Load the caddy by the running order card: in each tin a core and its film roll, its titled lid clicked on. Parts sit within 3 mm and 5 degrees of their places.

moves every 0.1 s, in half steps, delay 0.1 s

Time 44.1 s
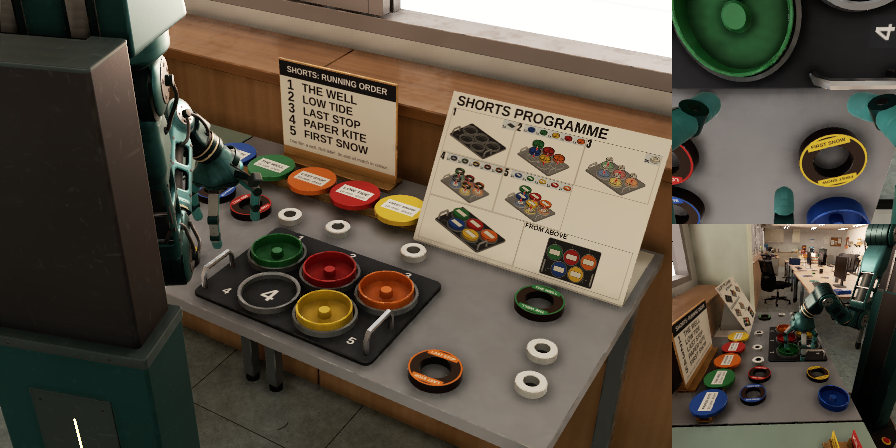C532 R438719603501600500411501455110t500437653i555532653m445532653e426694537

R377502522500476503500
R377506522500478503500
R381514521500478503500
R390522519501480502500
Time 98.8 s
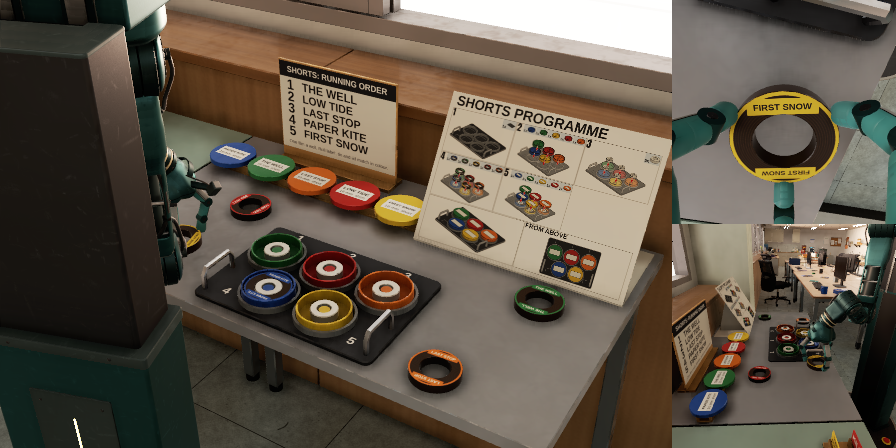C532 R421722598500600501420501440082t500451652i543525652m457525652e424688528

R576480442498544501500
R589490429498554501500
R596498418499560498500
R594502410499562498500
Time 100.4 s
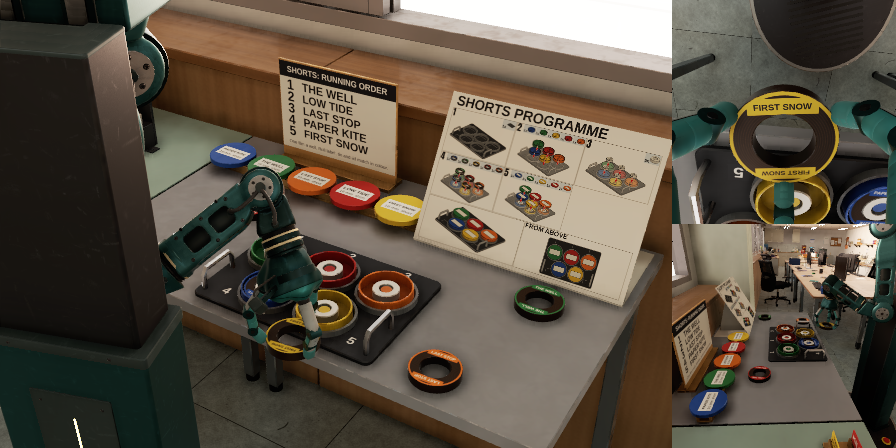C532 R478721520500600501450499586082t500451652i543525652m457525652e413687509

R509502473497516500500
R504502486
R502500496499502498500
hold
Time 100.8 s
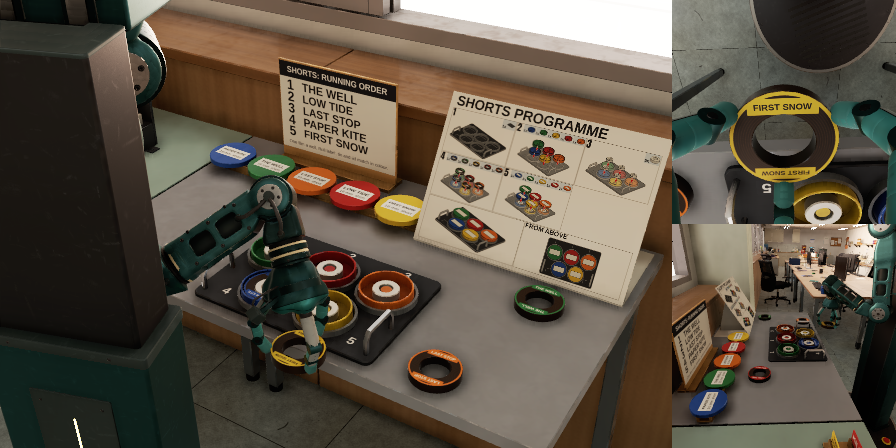C532 R480722515500600501459499591082t500451652i543525652m457525652e414687512

hold
B501500501
B509500501
R500500500 B523500500
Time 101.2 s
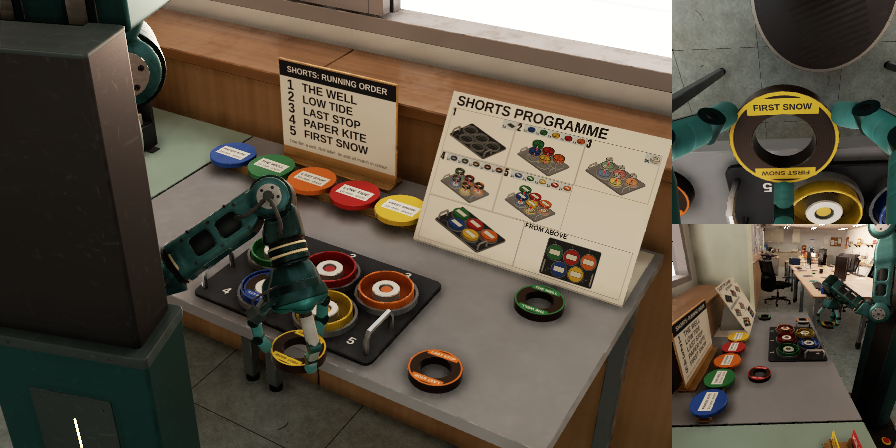C532 R480722515500600501459500591082t500451652i543525652m457525652e414687512

B538500499
B549500500
B555500500
B555500500
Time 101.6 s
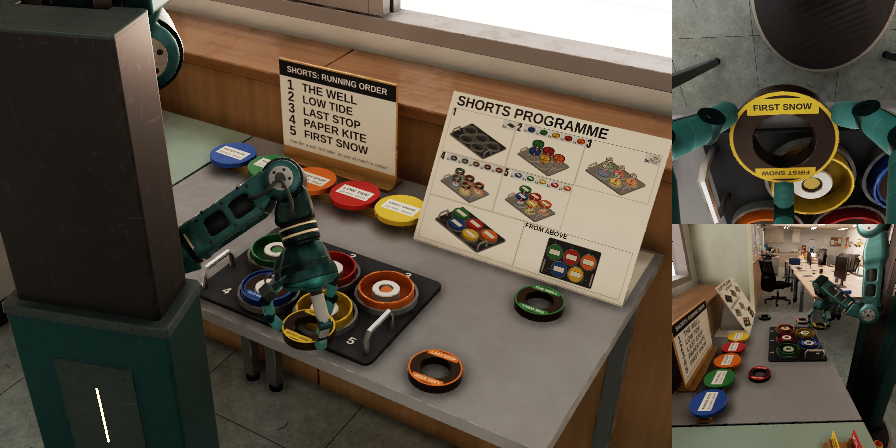C532 R485722532500600501459500591082t500451652i543525652m457525652e417687526

B548500500
B537500500
B523500499
hold
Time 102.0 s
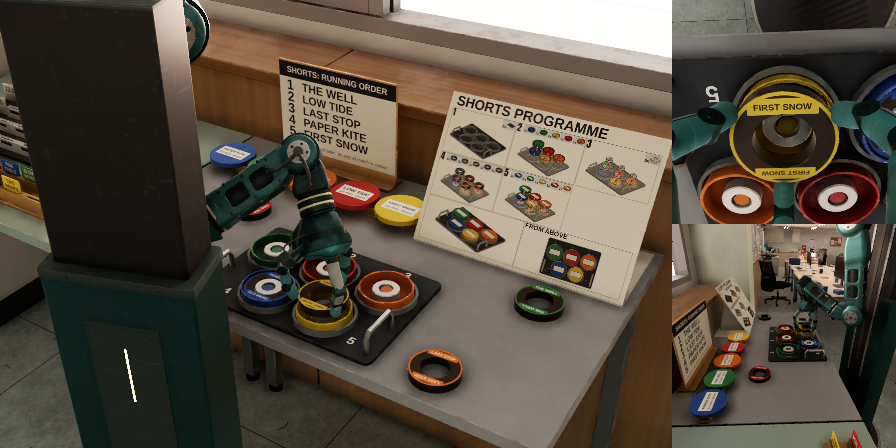C532 R490722551500600500459500591082t500451652i543525652m457525652e423687546

hold
hold
hold
hold
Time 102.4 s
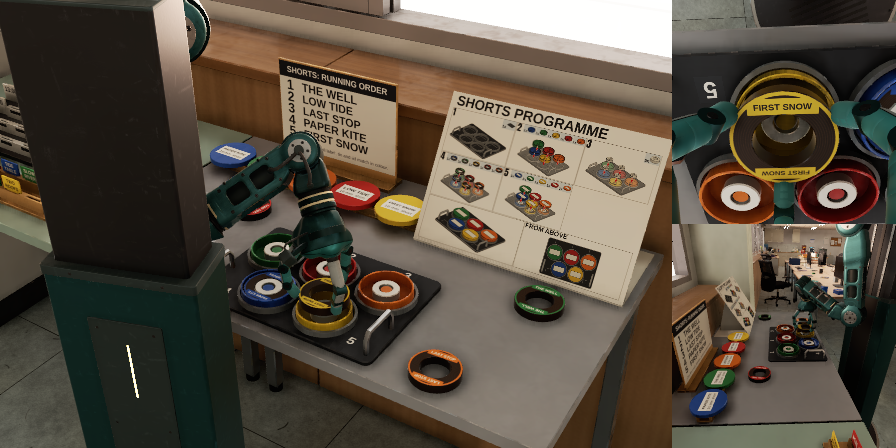C532 R490722550500600501459500591082t500451652i543525652m457525652e424687548

hold
hold
hold
R498512497
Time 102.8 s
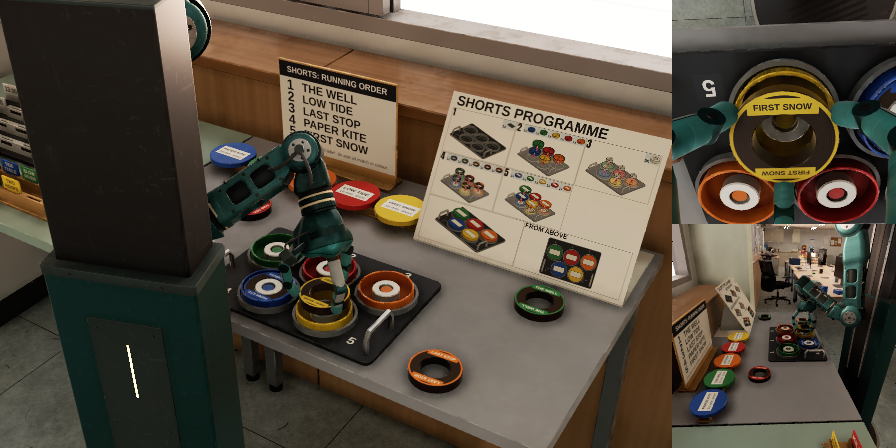C532 R490722551500600500459500591082t500451652i543525652m457525652e424687548

R496526498500498500500t500507499i489494498m511494498
R497524500t500502500i496498500m504498500
R500512500t500499500i501500500m499500500
R502504499t500499500i501501500m499501500
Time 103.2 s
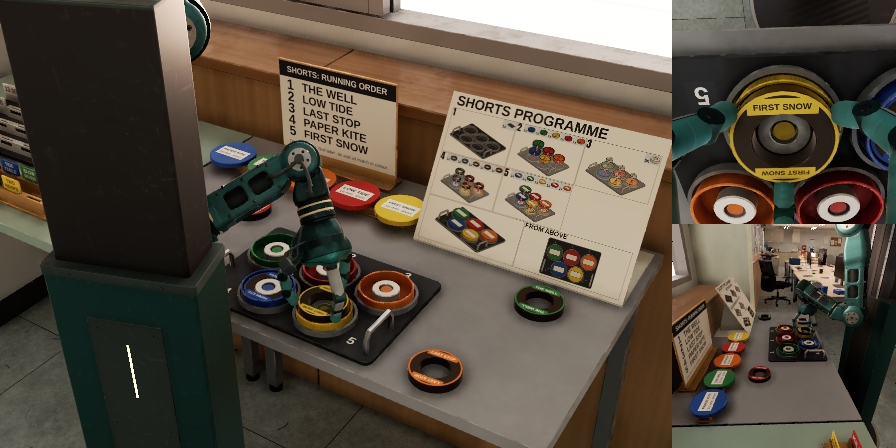C532 R489726550500600500458500591083t500451652i543525652m456525652e422687547

Rt500498500i502501500m498501500
R500500500t500498500i502501500m498501500
Rt500495500i504502500m496502500
hold
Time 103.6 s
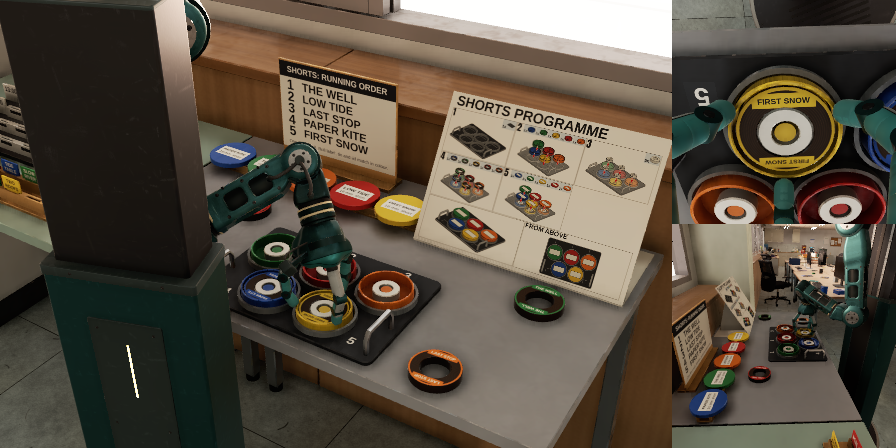C532 R490727550500600500459500591088t500448652i545526652m454526652e421687547

hold
R500486500
R500472500
R503472498
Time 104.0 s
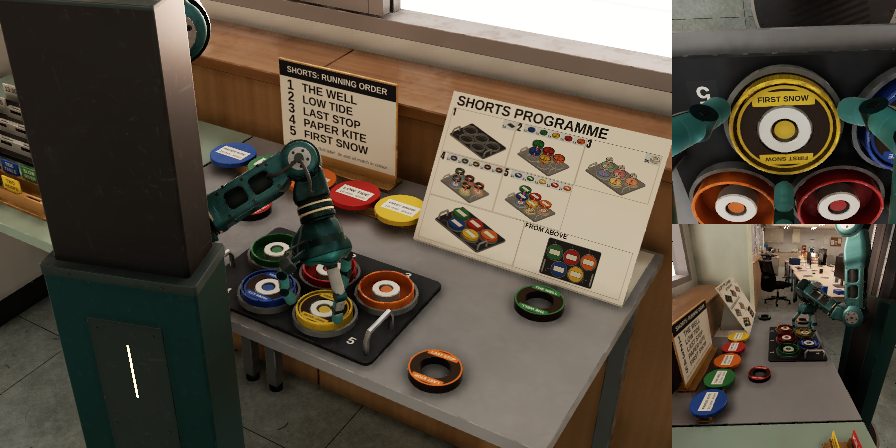C532 R489725550500600500459500591095t500445652i548528652m452528652e422687548

R506482495t500497500i502501500m498501500
R519488485500498500500i503502500
R533490474500496500500
R550490460500494500500
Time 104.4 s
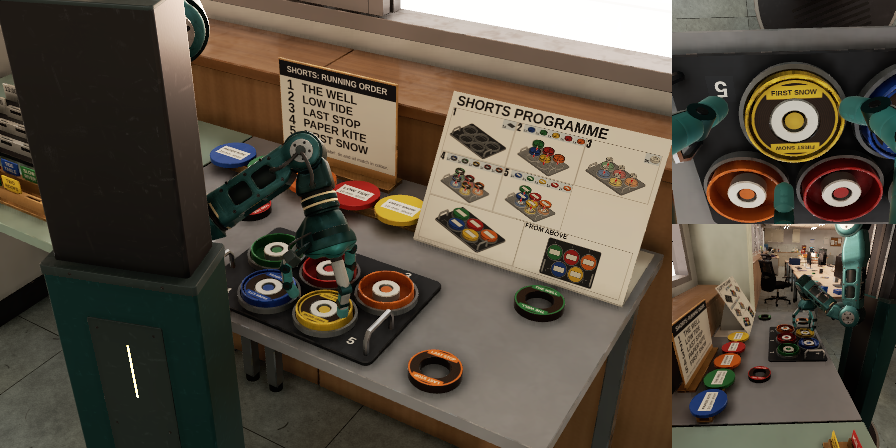C532 R492721548500600501458500591099t500442652i550529652m450529652e424688549

R564490449498490501500
R577492439498490501500
R584494433499490498500
R588498430499488498500
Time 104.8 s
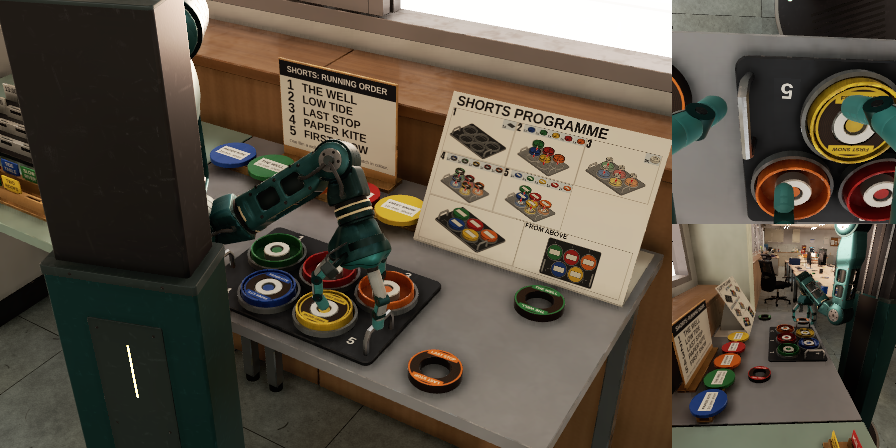C532 R507719536499600501452499588100t500442652i551529652m450529652e437689553

R588504430499488498500
R581514435499490498500
R572526443499490498500
R559536455499492498500
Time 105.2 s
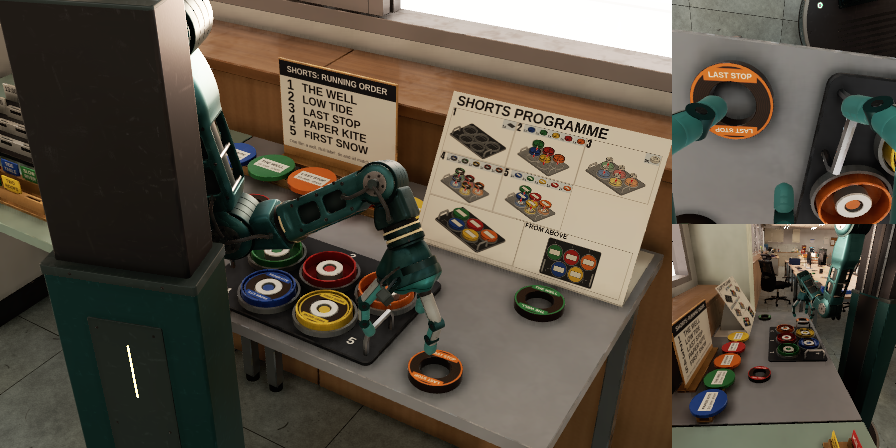C532 R525721522499600501445499583100t500442652i551529652m450529652e454687549

R543538468499494498500
R528530480
R517520489
R506510495
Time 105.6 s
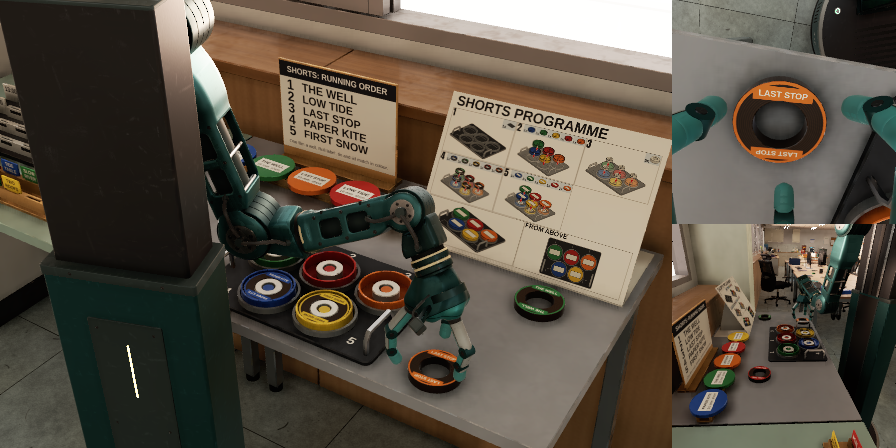C532 R534728515499600501441499581100t500442652i551529652m450529652e462685546

R502502499
hold
hold
R500516503499498498500
R498528504t500504500i497498500m503498500
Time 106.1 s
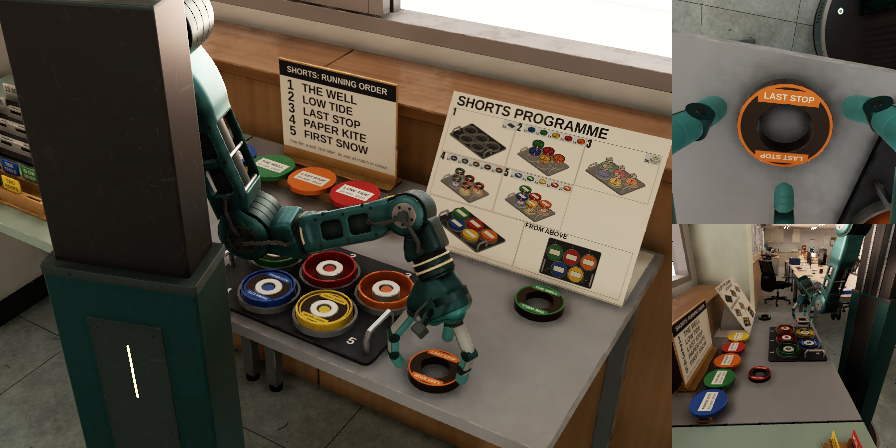C532 R534728514500600500441500581100t500442652i551529652m450529652e462685546

R498528504t500509500i493496500m507496500
R501518502t500512500i489494500m511494500
R500508500t500511500i489494500m510494500
Rt500502500i497498500m503498500
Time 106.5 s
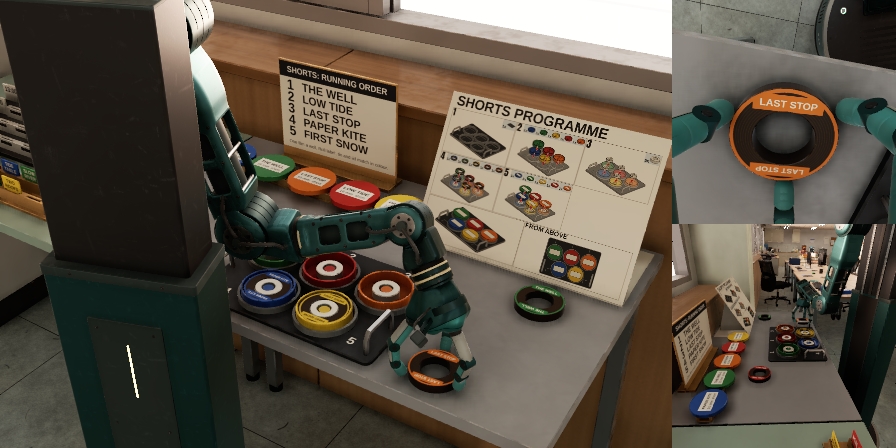C532 R534734515500600500441500581086t500449652i545526652m456526652e461685546

Rt500505499i492495499m507496499
Rt500510499i486492498m513492498
Rm514492498
Rt500510499i486492498
R500498500
R500486500
R500470500
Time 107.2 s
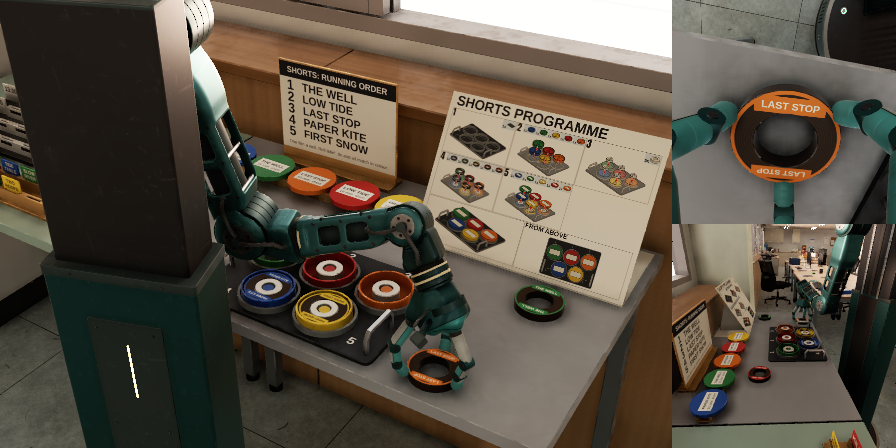C532 R534733515500600500441500581082t500451652i543525652m458524652e460686546

R500454503
R496446508
R492452525
R485464542
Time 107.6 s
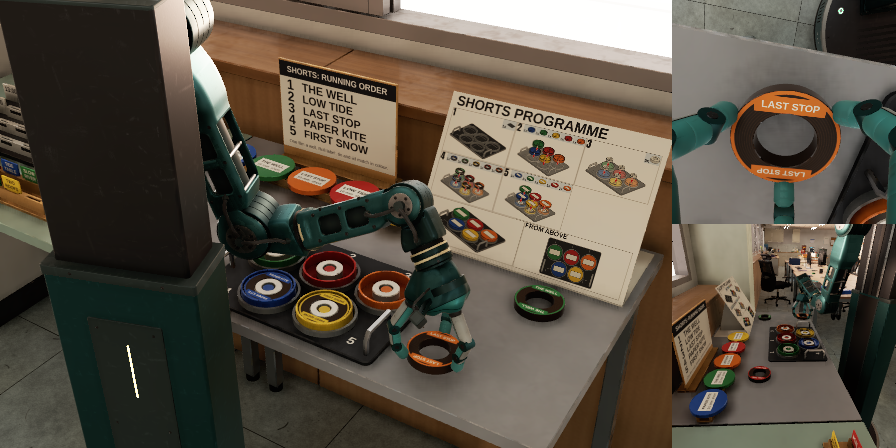C532 R534724516501600500441501581082t500451652i543525652m458524652e461685546

R477474567501502502500
R470480585
R465488600500504500500
R460496611500504500500
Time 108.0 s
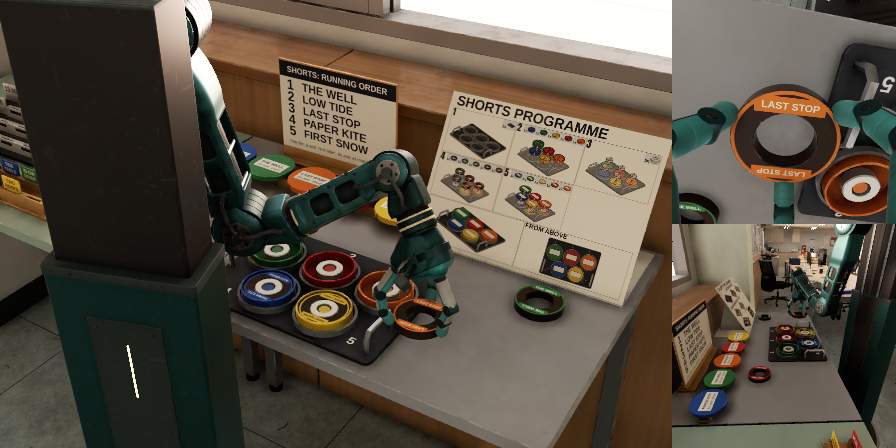C532 R528718532501600500442501581082t500451652i543525652m458524652e458686550

R462500612501504502500
R464502606501504502500
R470510588
R475518568503502500500
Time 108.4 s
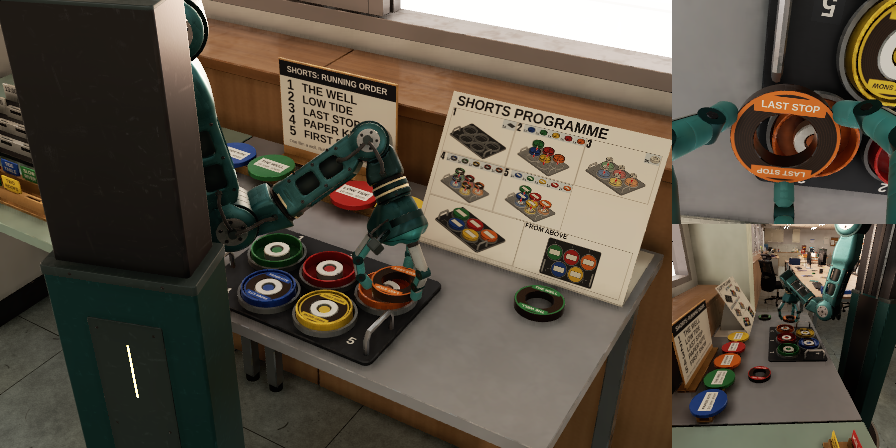C532 R520718555501600499444501583082t500451652i543525652m458524652e452688555

R483518547
R491512527
R497506512
R498502504501500502500
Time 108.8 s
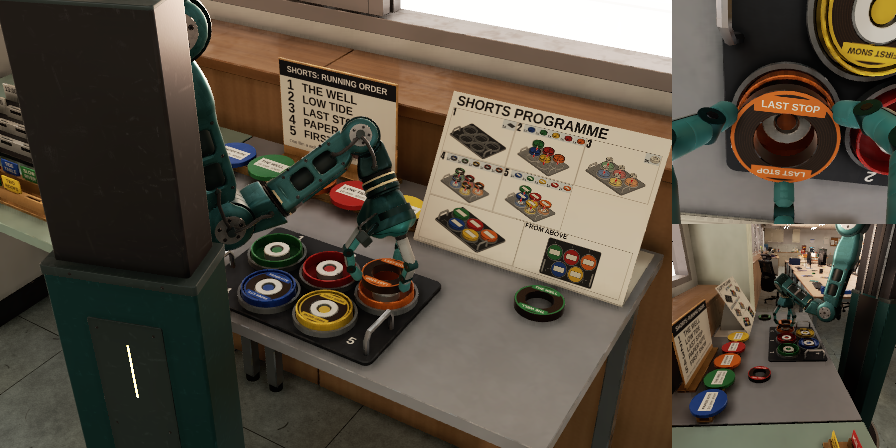C532 R517722564501600500445501583082t500451652i543525652m458524652e449688557

hold
hold
R503504500
R503510500
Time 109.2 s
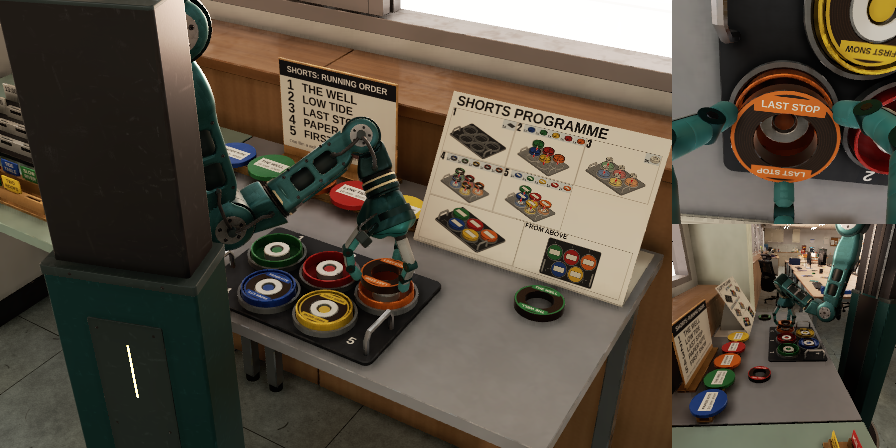C532 R517722564501600500445500583082t500451652i543525652m458524652e449688557

R501516502
R500520500t500508499i490493499m510494499
R500516500498500501500t500503500i497498500m503498500
R500510500t500499500i501500500m499500500
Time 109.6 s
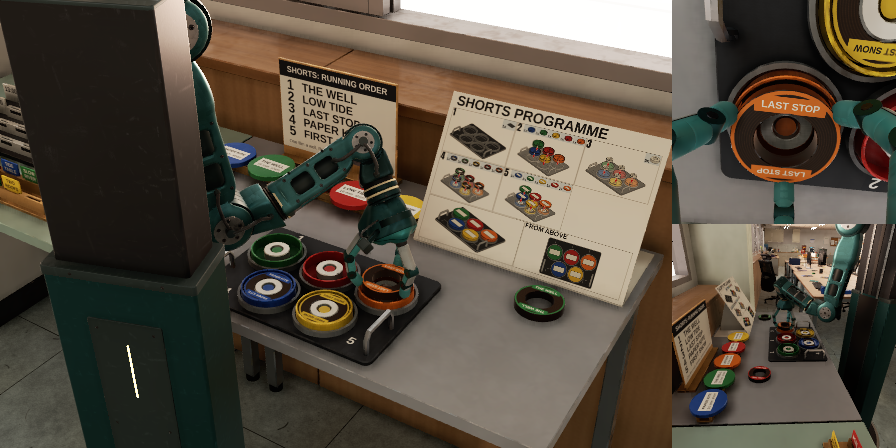C532 R517726564500600500445500583083t500451652i544525652m457525652e449688557

Rt500499500i501501500m499501500
R500502500t500498500i501501500m499501500
Rt500498500i502501500m498501500
Rt500495500i504502500m496503500
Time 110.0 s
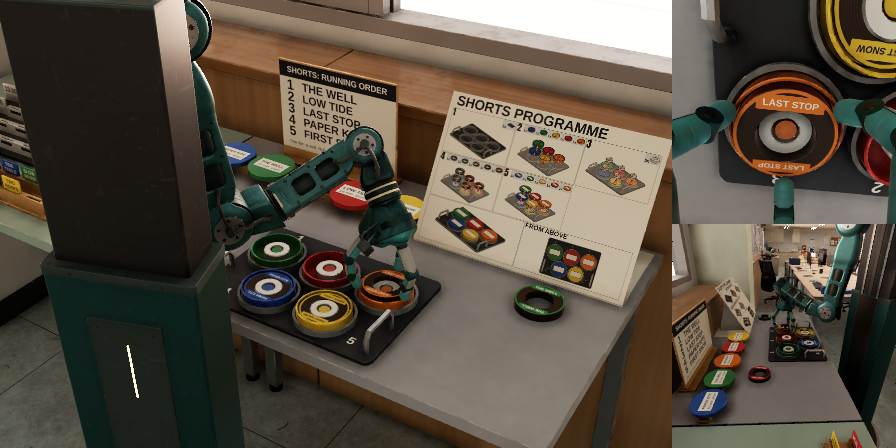C532 R518726564500600500445500584086t500449653i545526653m456525653e449688557

Ri503502500
hold
R500498500
R500486500
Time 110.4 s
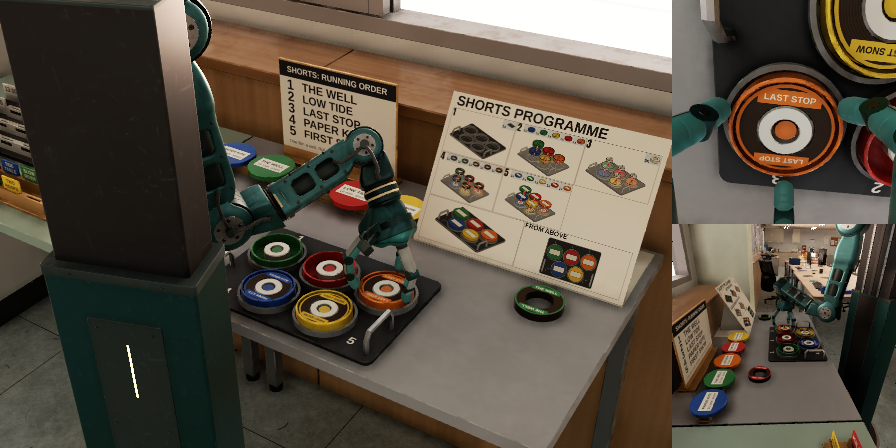C532 R517726564500600500445500584095t500445653i548528653m452528653e449688557

R500474500
R503474500
R512482498500496500500t500497500i502501500m498501500
R529488498500490500500
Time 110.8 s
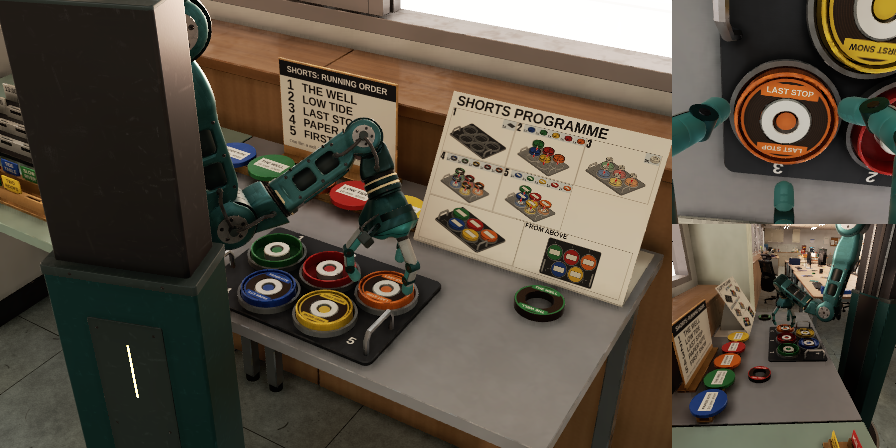C532 R518722564500600500445500583095t500444653i548528653m452528653e450688557

R547490495500484500500i502501500m498501500
R573490493500474500500
R597490490500466500500
R614490489500460500500
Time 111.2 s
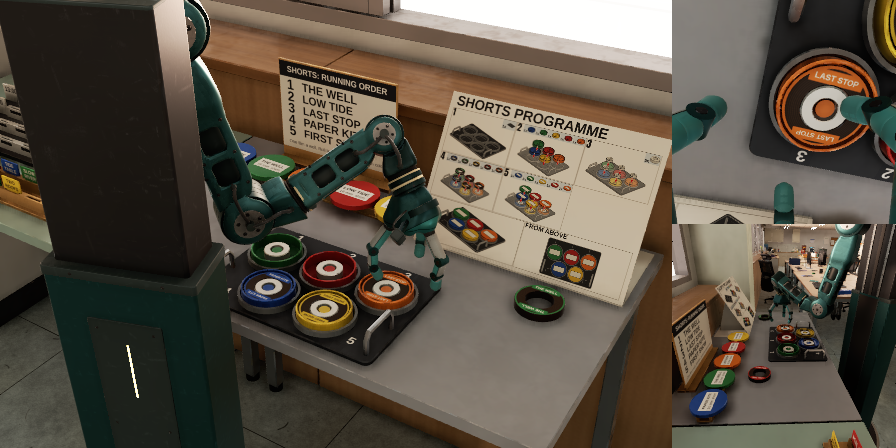C532 R531720563500600500432500574099t500442653i550529653m450529653e458686559

R625492487502456499500
R631496488502454499500
R629502489500454497500
R622514490500456497500
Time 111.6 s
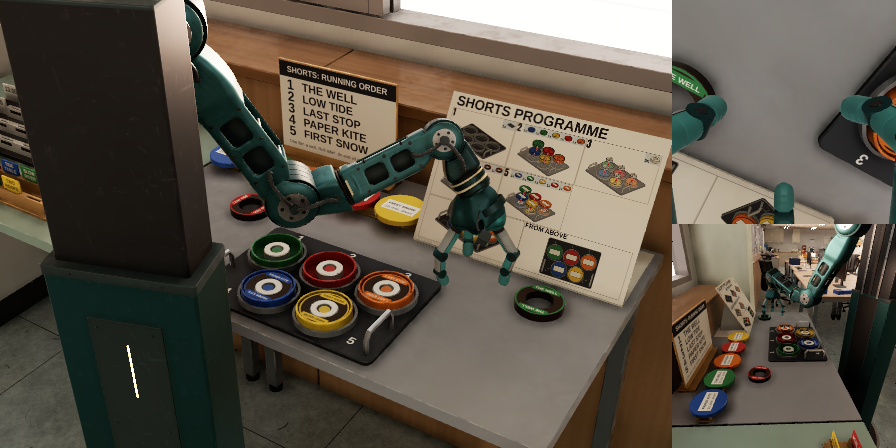C532 R558719560498600500412499548100t500442653i550529653m450529653e477679559

R611526488500460497500
R592534490500466497500
R572538494502474496500
R546530497502484496500
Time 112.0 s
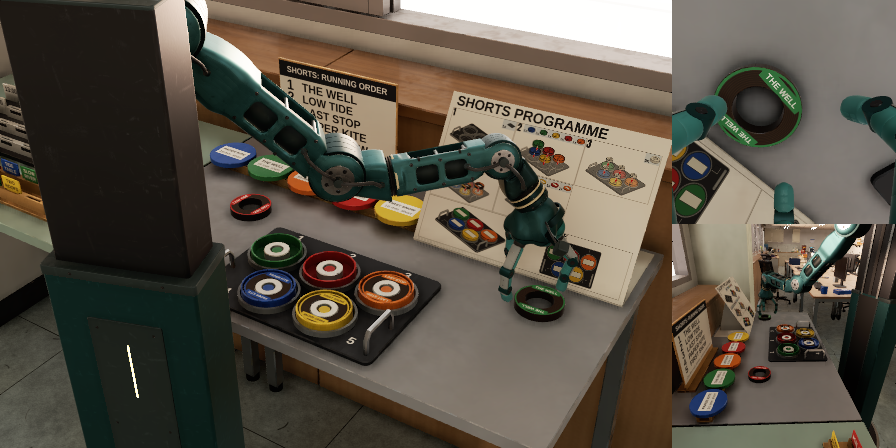C532 R580725558498600500402498522100t500442653i550529653m450529653e496666557

R524520498500490497500
R510510500
hold
hold
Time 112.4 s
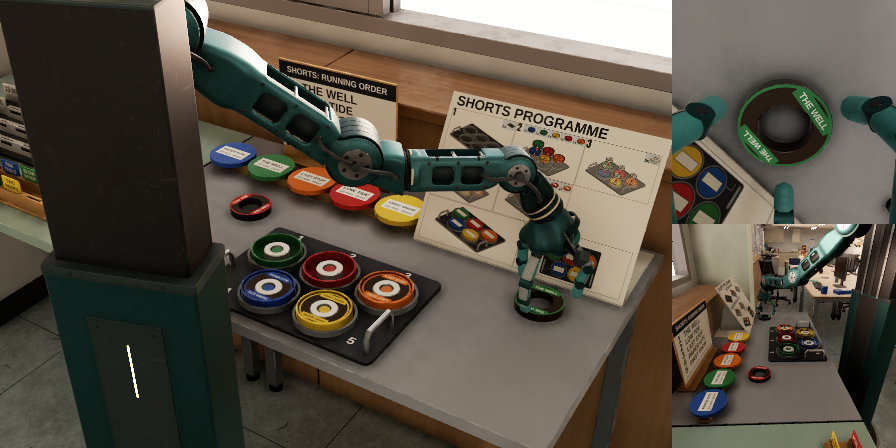C532 R585728558499600500401499516100t500442653i550529653m450529653e503659556

R498516501500500497500
R497530502t500503500i498499500m502499500
R497530502t500509500i493496500m507496500
R500516503t500512500i490494500m510494500
